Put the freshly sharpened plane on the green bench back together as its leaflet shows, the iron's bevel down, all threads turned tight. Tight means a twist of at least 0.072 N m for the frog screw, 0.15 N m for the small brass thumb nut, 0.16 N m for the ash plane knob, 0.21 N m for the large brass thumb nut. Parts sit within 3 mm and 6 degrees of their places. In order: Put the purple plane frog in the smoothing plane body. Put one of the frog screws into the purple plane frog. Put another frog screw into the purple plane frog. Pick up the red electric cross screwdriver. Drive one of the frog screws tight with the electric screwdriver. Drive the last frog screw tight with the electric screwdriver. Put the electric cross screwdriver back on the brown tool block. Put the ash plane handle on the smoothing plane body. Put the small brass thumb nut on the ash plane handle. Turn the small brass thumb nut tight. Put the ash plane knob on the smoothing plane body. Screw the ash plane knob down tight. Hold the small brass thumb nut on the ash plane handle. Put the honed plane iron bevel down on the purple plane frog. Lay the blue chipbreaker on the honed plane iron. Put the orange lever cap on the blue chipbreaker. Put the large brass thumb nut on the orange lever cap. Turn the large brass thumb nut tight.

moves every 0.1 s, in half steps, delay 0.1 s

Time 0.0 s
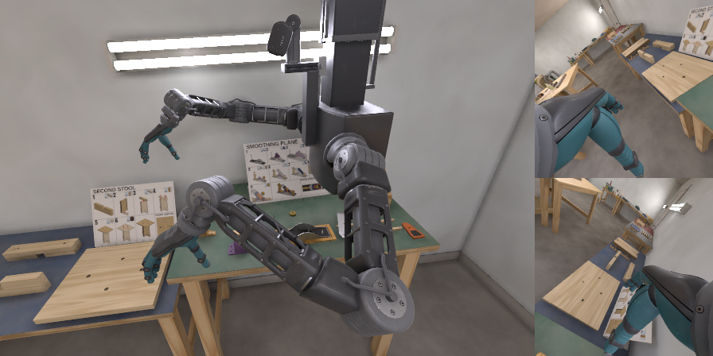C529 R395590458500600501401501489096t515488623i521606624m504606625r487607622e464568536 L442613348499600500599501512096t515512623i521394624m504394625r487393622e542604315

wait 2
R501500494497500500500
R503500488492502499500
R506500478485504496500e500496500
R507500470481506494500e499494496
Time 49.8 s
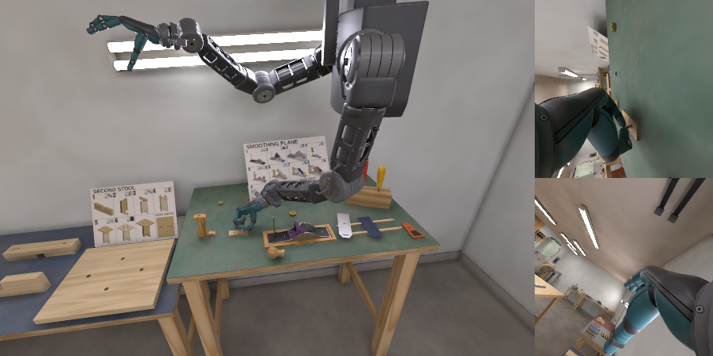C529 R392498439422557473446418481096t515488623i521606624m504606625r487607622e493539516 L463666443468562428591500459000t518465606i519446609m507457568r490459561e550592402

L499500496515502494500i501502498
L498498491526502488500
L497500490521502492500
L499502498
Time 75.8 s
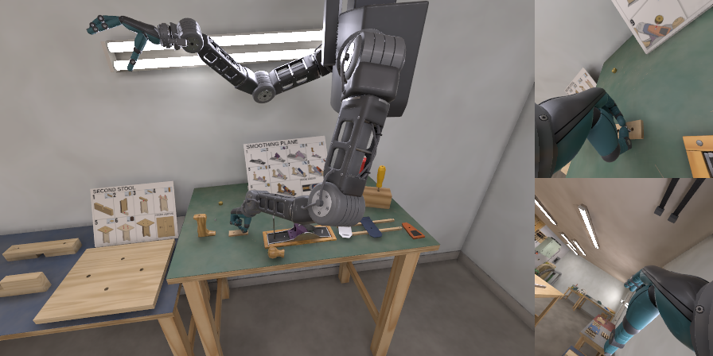C529 R392498439422557473446418481096t515488623i521606624m504606625r487607622e493539516 L462668444477596486557502418000t518464605i519446609m506457569r490459561e536584363

L503508498
L503510498
hold
hold
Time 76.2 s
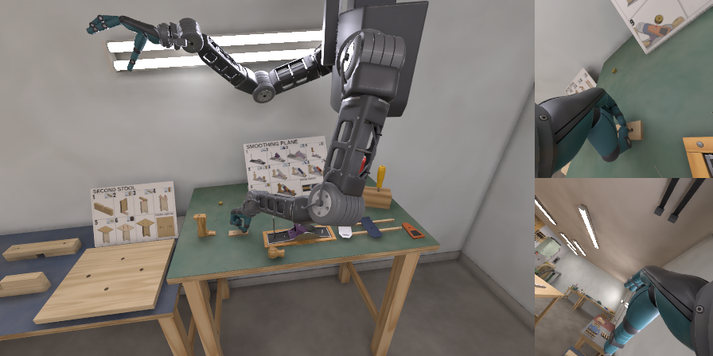C529 R392498439422557473446418481096t515488623i521606624m504606625r487607622e493539516 L462668445477596487557502418000t517463605i519445609m506457569r490459561e536584363

Lt501501502i501505496
hold
hold
L502504493
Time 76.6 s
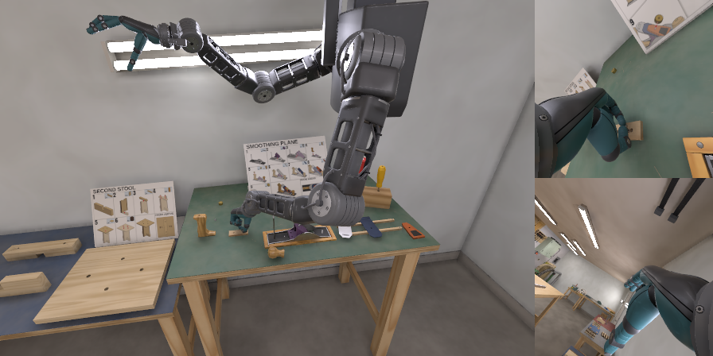C529 R392498439422557473446418481096t515488623i521606624m504606625r487607622e493539516 L462668445477596486557502418000t518463604i519445609m506457569r490459561e536584363

L502502493
L501498494
L501498494
L499496496
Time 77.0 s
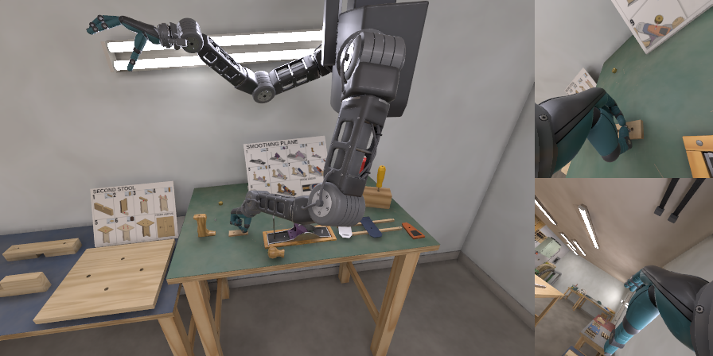C529 R392498439422557473446418481096t515488623i521606624m504606625r487607622e493539516 L462667444477596486557502418000t518464606i519446608m506457569r490459561e536584363

L499494498
Lt499497499i500503499
hold
hold
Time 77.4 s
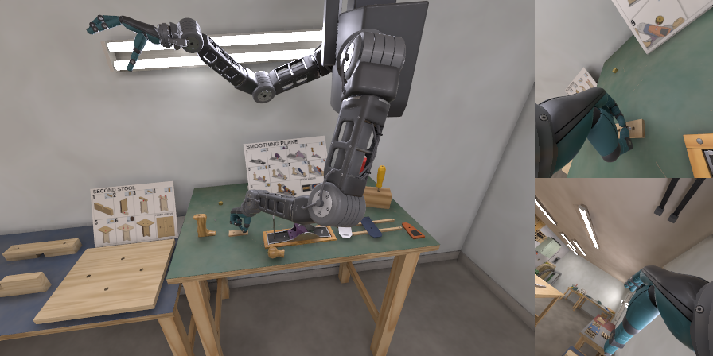C529 R392498439422557473446418481096t515488623i521606624m504606625r487607622e493539516 L462667444477596486557502418000t518466607i519447607m506457568r490459561e536584362

hold
hold
hold
L498502501504500495500
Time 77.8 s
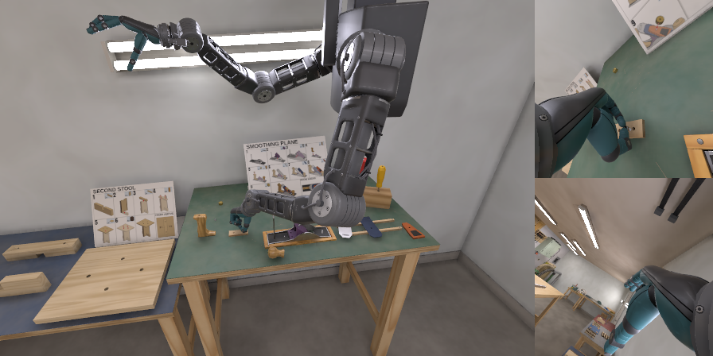C529 R392498439422557473446418481096t515488623i521606624m504606625r487607622e493539516 L462667444477596486557502418000t517465607i519447608m506457568r490459561e536584362

L497504500506498491500
L496506498504498492500
L500508500
hold
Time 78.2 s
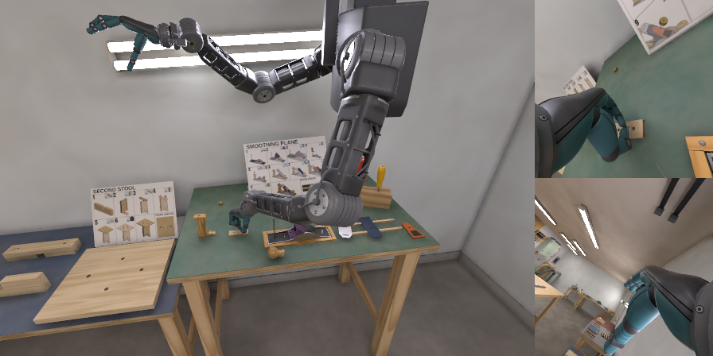C529 R392498439422557473446418481096t515488623i521606624m504606625r487607622e493539516 L462667444481598488558501418000t517465607i519447608m506457568r490459561e534583362

L504508502
hold
L506510501
Lt502497499i500502499
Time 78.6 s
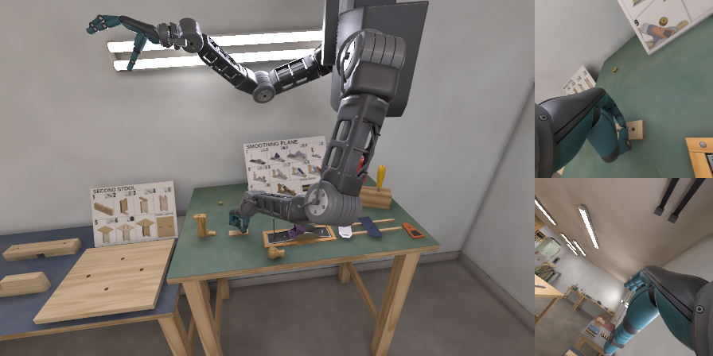C529 R392498439422557473446418481096t515488623i521606624m504606625r487607622e493539516 L462667444481598489558502418000t516465606i519447608m506457568r490459561e533583362

hold
hold
L504504499
L503502498
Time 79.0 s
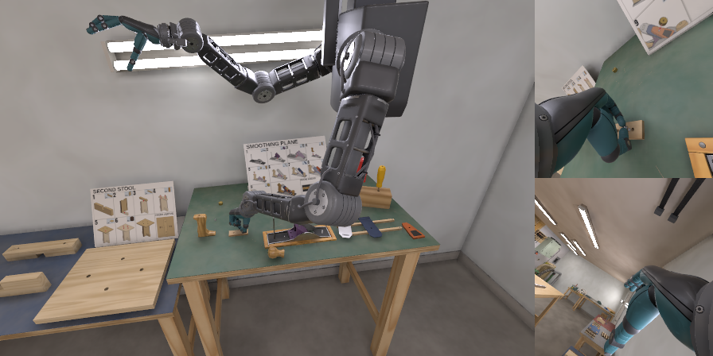C529 R392498439422557473446418481096t515488623i521606624m504606625r487607622e493539516 L462668444481598489558502418000t517465606i519447607m506457568r490459561e534583362

L502500499
L502496499
L500494500
L499494498
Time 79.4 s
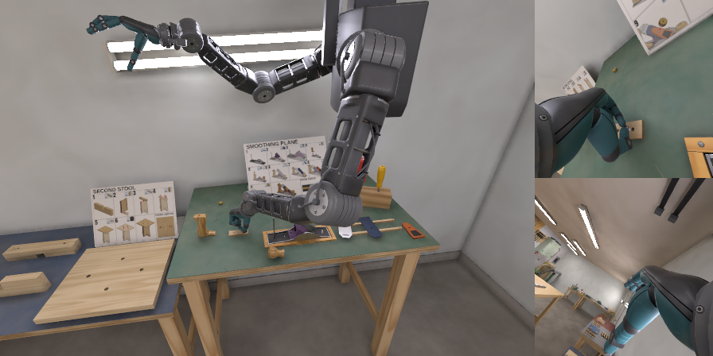C529 R392498439422557473446418481096t515488623i521606624m504606625r487607622e493539516 L462667444482598488558501418000t518465606i519447608m506457568r490459561e534583362

L499496498
hold
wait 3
L504502499
L510504500500500497500
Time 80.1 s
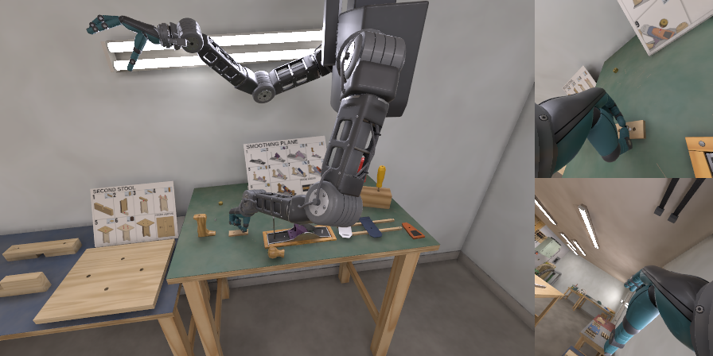C529 R392498439422557473446418481096t515488623i521606624m504606625r487607622e493539516 L462666444482598488558501418000t518465607i519447608m506457568r490459561e534583361

L510506500
L503506500
L500504500
L501504502
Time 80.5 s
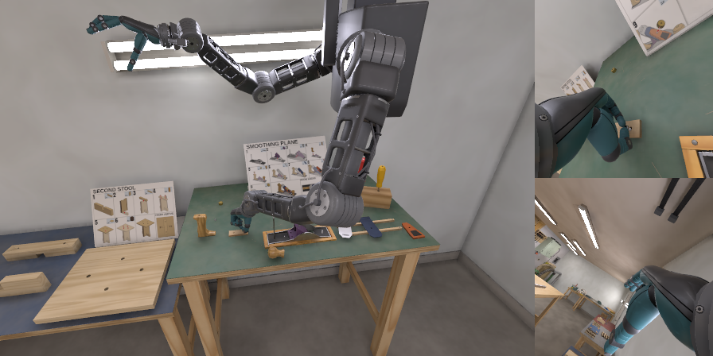C529 R392498439422557473446418481096t515488623i521606624m504606625r487607622e493539516 L463667444483598489558501418000t518465606i519447608m506457568r490459561e534583361

L503506500
L503506500
hold
hold
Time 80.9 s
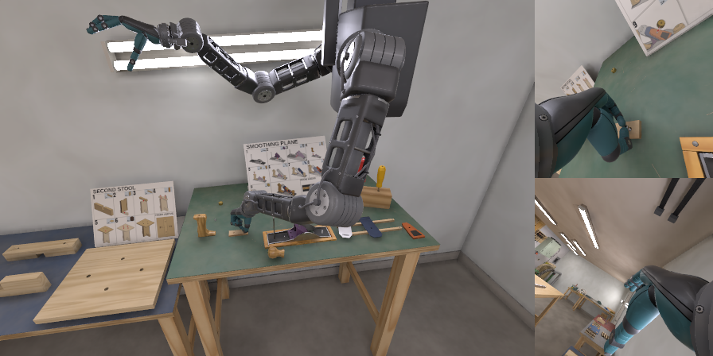C529 R392498439422557473446418481096t515488623i521606624m504606625r487607622e493539516 L463668444483598489558501418000t518465606i519447608m506457568r490459561e534583362

L502502499
L502500499
L500498497
L500494497
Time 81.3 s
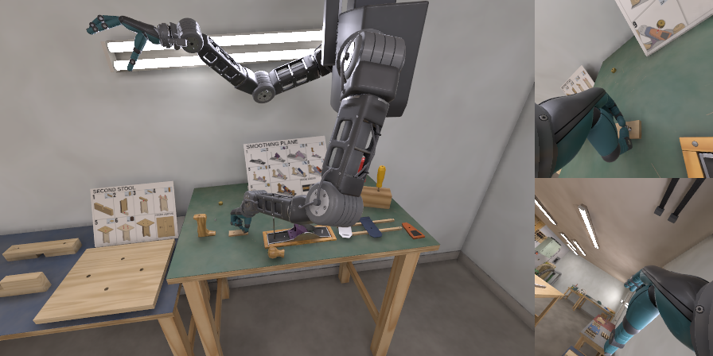C529 R392498439422557473446418481096t515488623i521606624m504606625r487607622e493539516 L463668444483598489558501418000t518465606i519447608m506457568r490459561e534583362

L499492498t500497498
L497492500
hold
hold
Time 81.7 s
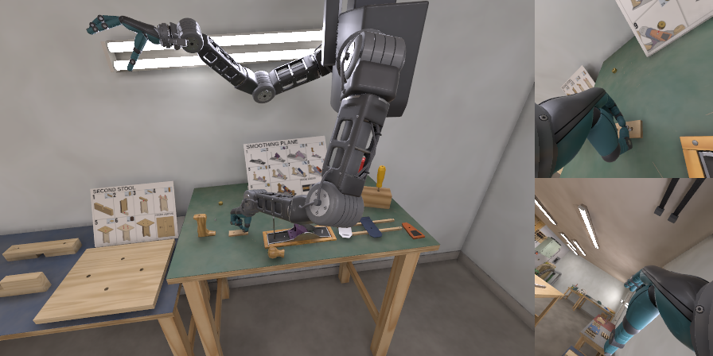C529 R392498439422557473446418481096t515488623i521606624m504606625r487607622e493539516 L463666444483598489558501418000t518465606i519447608m506457568r490459561e534583361

hold
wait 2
L499502498
L496506498502500499500
L497508500
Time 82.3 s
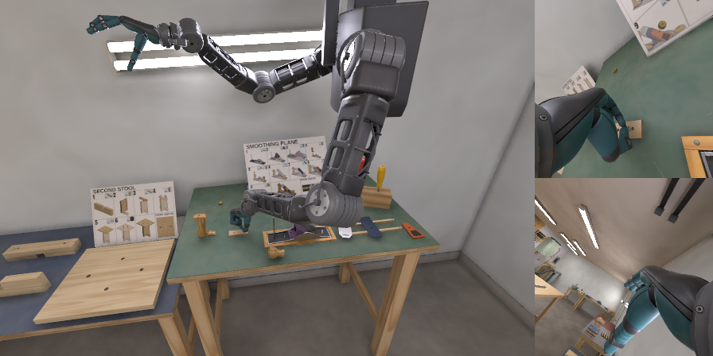C529 R392498439422557473446418481096t515488623i521606624m504606625r487607622e493539516 L463666443483598489558501418000t518465606i519447608m506457568r490459561e534583361

L498506501
L501506502
L501504502
L503504500
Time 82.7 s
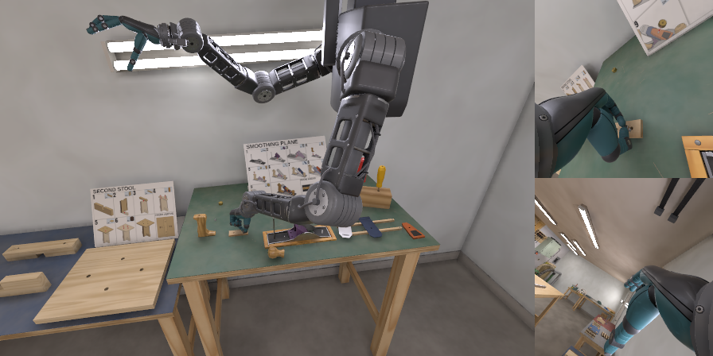C529 R392498439422557473446418481096t515488623i521606624m504606625r487607622e493539516 L463668444483598489558501418000t518465606i519447608m506457568r490459561e533583361

L503506500
hold
hold
hold
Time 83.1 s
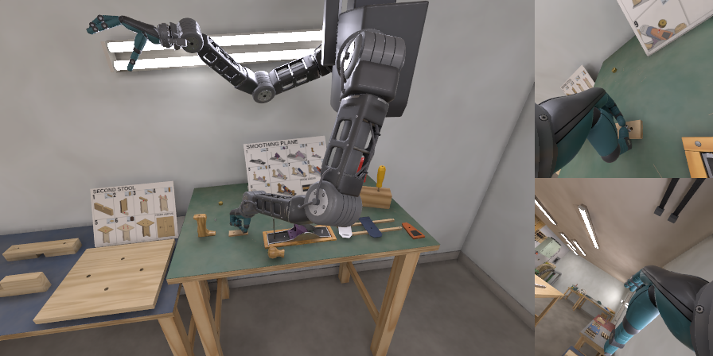C529 R392498439422557473446418481096t515488623i521606624m504606625r487607622e493539516 L463668444483598489558501418000t518465605i519446608m506457568r490459561e533583362

L502502499
L500498497
L500496497
L499494498
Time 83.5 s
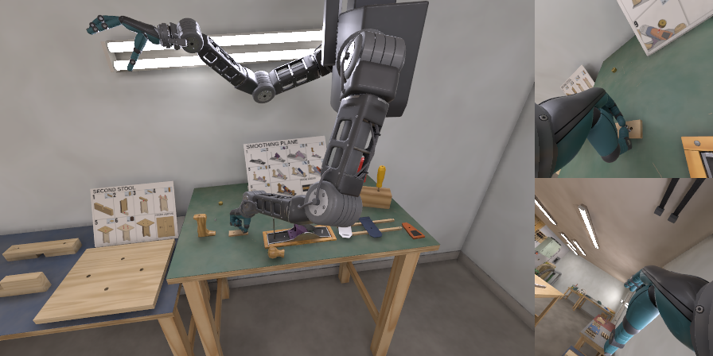C529 R392498439423557473446418481096t515488623i521606624m504606625r487607622e493539516 L463668444483598489558501418000t518465606i519446608m506457568r490459561e533583361

L499492498
L499492498
hold
hold
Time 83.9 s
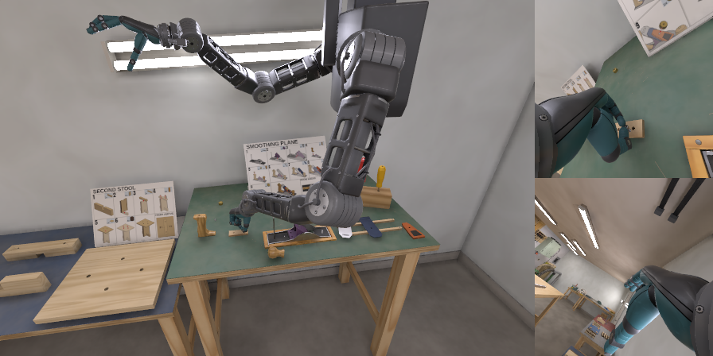C529 R392498439422557473446418481096t515488623i521606624m504606625r487607622e493539516 L463666443483598489558501418000t518465606i519446608m506457568r490459561e533582361

hold
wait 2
L498502501505500494500t500498500
L498504504510500487500
L495504504512500483500
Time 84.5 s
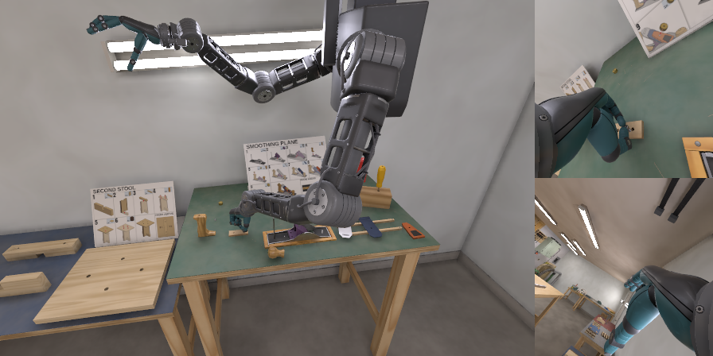C529 R392498439422557473446418481096t515488623i521606624m504606625r487607622e493539516 L463666444486599491558501418000t518465606i519447608m506457568r490459561e533582360

L498504504512500483500
L500504503509500488500
L501506502
L503506500
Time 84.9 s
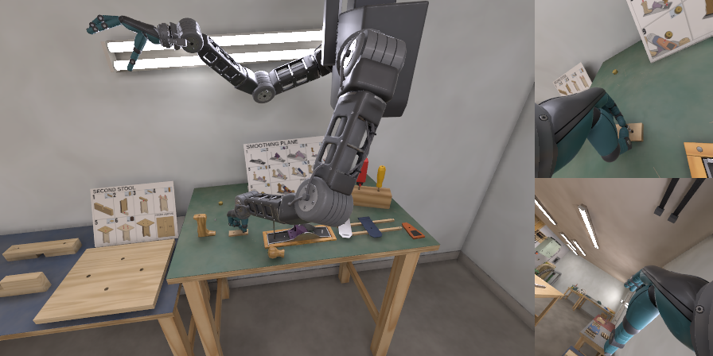C529 R392498439422557473446418481096t515488623i521606624m504606625r487607622e493539516 L463667445495600498558501418000t518465606i519447608m506457568r490459561e528580360

L501504502
L500504500
L501504502
hold
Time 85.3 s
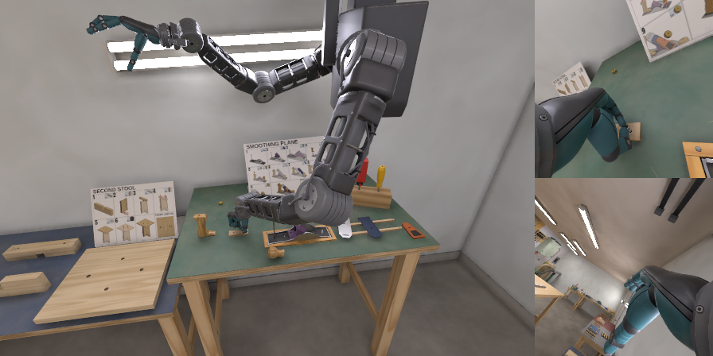C529 R392498439422557473446418481096t515488623i521606624m504606625r487607622e493539516 L463668445495600498558501418000t518465606i519447608m506457568r490459561e527580360

hold
hold
L500502500
hold
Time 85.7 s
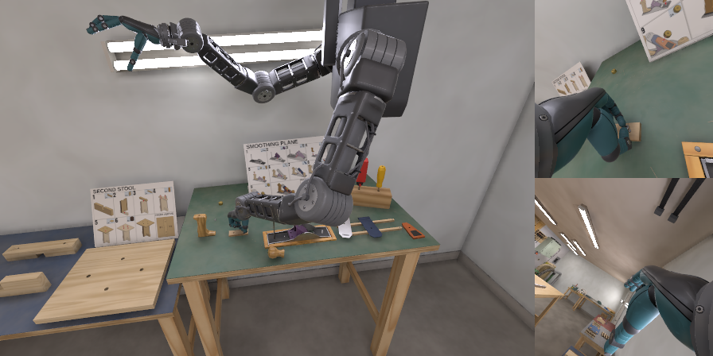C529 R392498439422557473446418481096t515488623i521606624m504606625r487607622e493539516 L463668445495600498558501418000t518465606i519447608m506457568r490459561e527580360

L501502502
hold
hold
hold
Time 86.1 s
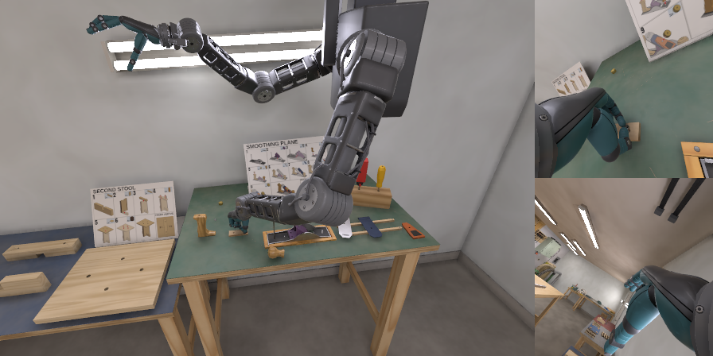C529 R392498439422557473446418481096t515488623i521606624m504606625r487607622e493539516 L463669445495600498558501418000t517465606i519447608m506457568r490459561e528580360

hold
hold
hold
hold
Lt500499499i500501499
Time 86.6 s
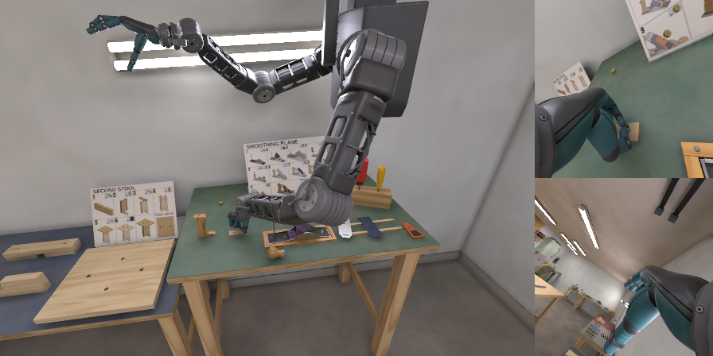C529 R392498439422557473446418481096t515488623i521606624m504606625r487607622e493539516 L463669445495600498558501418000t517465606i519447608m506457568r490459561e528580360

Lt501500500i500501500
Lt500502500i500498500
Lt500505501i499495500
Lt500505500i499491500m500500502r500500501
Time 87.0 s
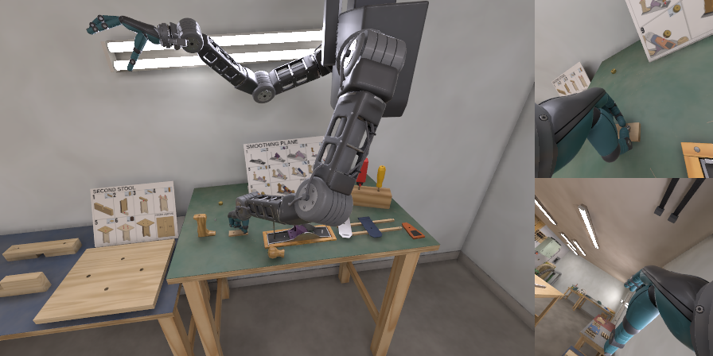C529 R392498439422557473446418481096t515488623i521606624m504606625r487607622e493539516 L463669445495600498558501418000t518466606i519446608m506457568r490459561e528580360

Lt500502500r500501503
Lm500501503r500501504
Lm500500502
Lm500500502r500500502
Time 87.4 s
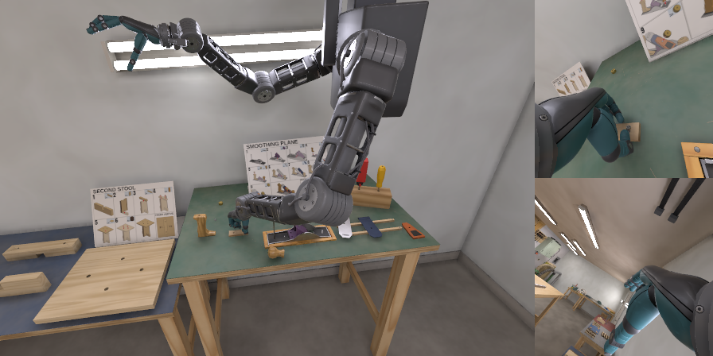C529 R392498439422557473446418481096t515488623i521606624m504606625r487607622e493539516 L463669445495600498558501418006t518469607i518438608m506457571r490460564e528580360

L502500499m500500502
Lm500500502
L503500498m500499502
L500500497502500496500
L500500497509500488500e473484490
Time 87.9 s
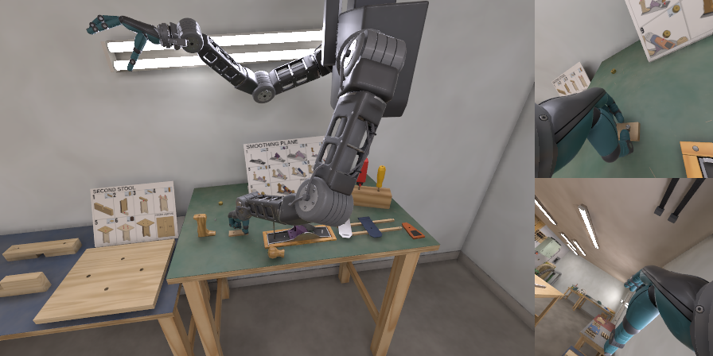C529 R392498439422557473446418481096t515488623i521606624m504606625r487607622e493539516 L464669445496600498558501418007t518469606i518438608m506457574r490460566e528580360

L498500497512500483500
L494498495513500480500
L496500498514500479500
L496500498514500479500
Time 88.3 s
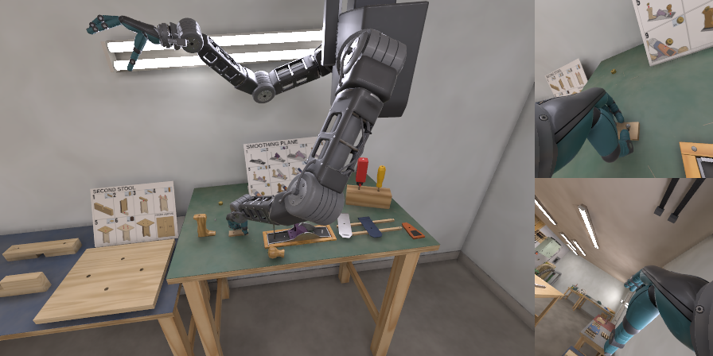C529 R392498439422557473446418481096t515488623i521606624m504606625r487607622e493539516 L464669445507600506558501418007t518469606i518438608m506456574r490460566e522576358

L496502495514498479500
L498502497516498481500
L496502498514500482500
L497502500512500483500
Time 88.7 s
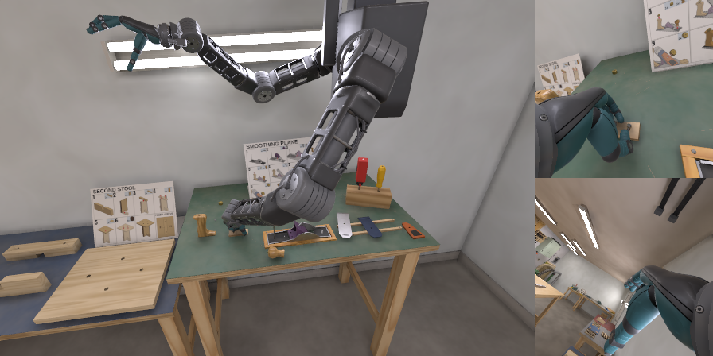C529 R392498439422557473446418481096t515488623i521606624m504606625r487607622e493539516 L464669444521596516558501419007t518469606i518438608m506456574r490460566e517574359

L498502501510500487500
L500502500507500492500
L500500500504500495500
hold
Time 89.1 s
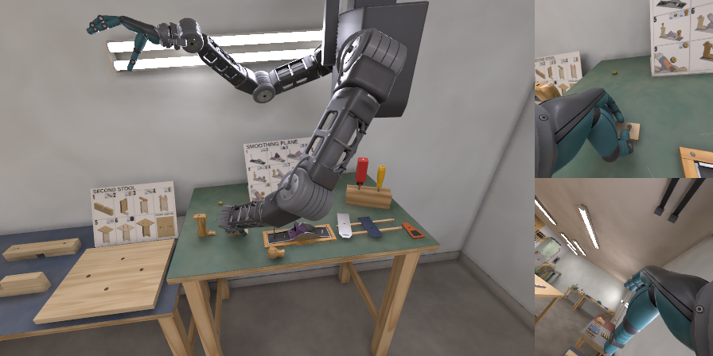C529 R392498439423557473446418481096t515488623i521606624m504606625r487607622e493539516 L464669444528593522558501419007t518469606i518438608m506456574r490460566e517575362

hold
hold
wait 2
L500494500i500499500
L500484500
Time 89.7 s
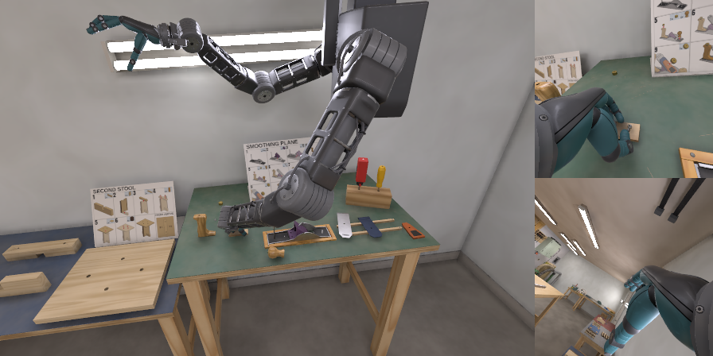C529 R392498439422557473446418481096t515488623i521606624m504606625r487607622e493539516 L464669445529593522558501419007t518469606i518438608m506456574r490460566e517576362

L500464500e491478474
L502444499
L499422498
L500408500
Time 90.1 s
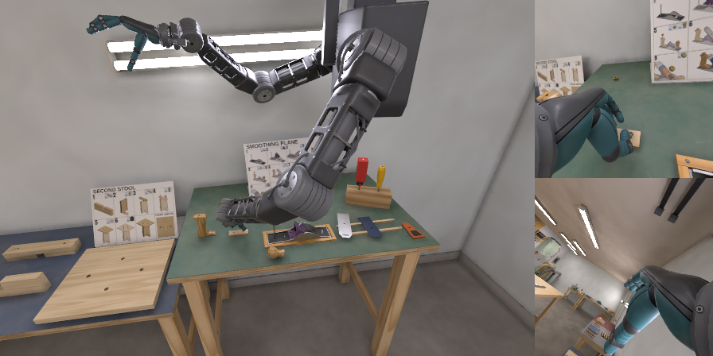C529 R392498439422557473446418481096t515488623i521606624m504606625r487607622e493539516 L464661444529593522558501419007t518469606i518437608m506456575r490460566e516572357

L501400502
L501400502
L503402500
L500408500
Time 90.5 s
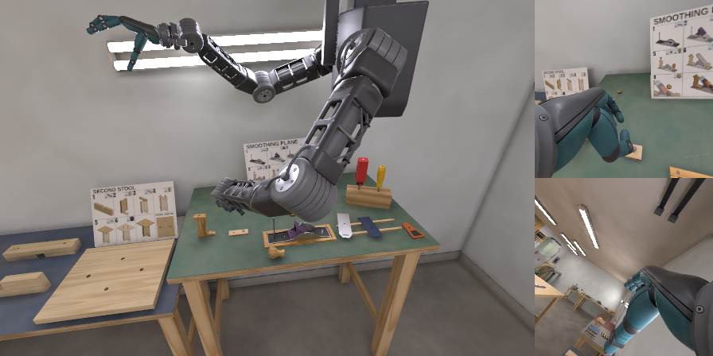C529 R392498439422557473446418481096t515488623i521606624m504606625r487607622e493539516 L464641444528593522559501419007t518469606i518437608m506456575r490460566e515564348

L500440500
hold
L501498502500502497500
hold
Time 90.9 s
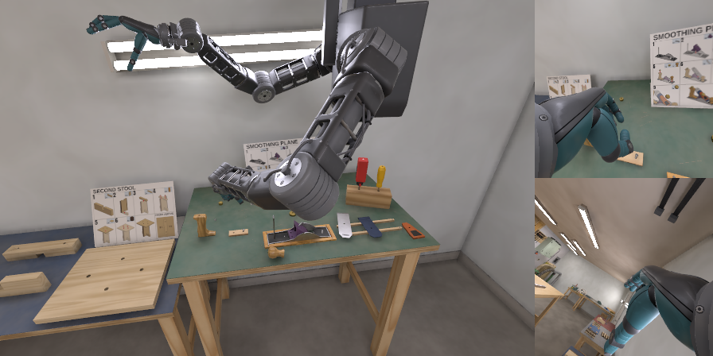C529 R392498439422557473446418481096t515488623i521606624m504606625r487607622e493539516 L464631444529593522558501419007t518469606i518437608m506456575r490460566e514559343

hold
hold
B504501497
B515503488
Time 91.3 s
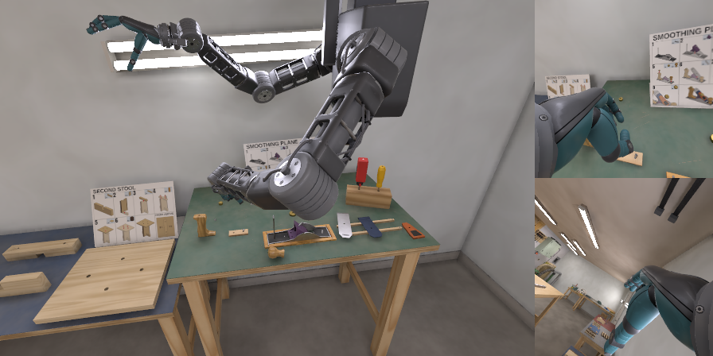C529 R392498439422557473446418481096t515488623i521606624m504606625r487607622e493539516 L464631444529593522558501418007t518469606i518437608m506456575r490460566e514559343

B530506476
B544510464
B554513456
B558516453
